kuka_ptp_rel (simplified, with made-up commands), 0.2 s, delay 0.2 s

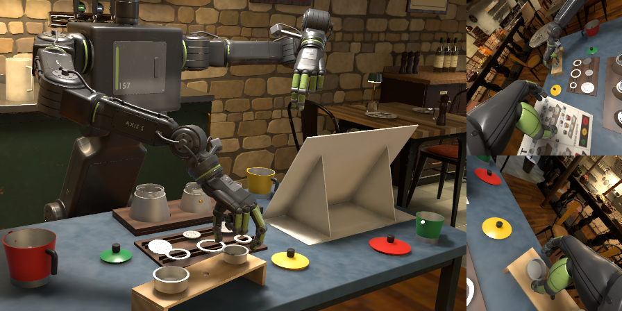R joints 80 22 -96 60 78 -39 13, 663 -87 101, 2 2 -100, 86 50 3, 63, tips 15 8 125, 24 86 125, 6 86 125, -10 40 66, -21 39 59. L joints 94 66 -73 104 104 -74 -10, 471 254 332, -1 0 -100, -64 77 1, 63, tips 15 -7 125, 24 -86 125, 7 -86 125, -10 -40 66, -22 -39 60. Torso joints 474. Base. Camera 1501 -795 567, -75 61 -26, 62 78 6

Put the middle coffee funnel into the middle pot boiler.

R: PTP_REL {A1 0.01, A2 -0.02, A3 0.04, A4 -0.10, A5 0.10, A6 -0.03, A7 -0.14}
R: GRIP(63.4)
